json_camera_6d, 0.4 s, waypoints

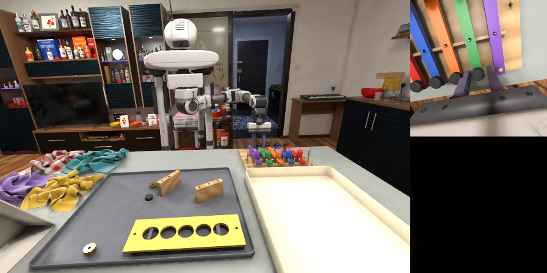R 278 48 960, 4 98 17, -100 3 3, 35. Base. Camera 411, -4 -94 -33
{"arm": {"position": [0.278, 0.048, 0.960], "rotation": [-0.021, 0.171, -0.985, -0.999, 0.031, 0.027], "gripper": 0.035}, "base": [0.000, 0.000, 0.000]}

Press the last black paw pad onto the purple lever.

{"arm": {"position": [0.262, -0.002, 0.931], "rotation": [-0.022, 0.169, -0.985, -0.999, 0.032, 0.028], "gripper": 0.040}, "base": [0.000, 0.000, 0.000]}
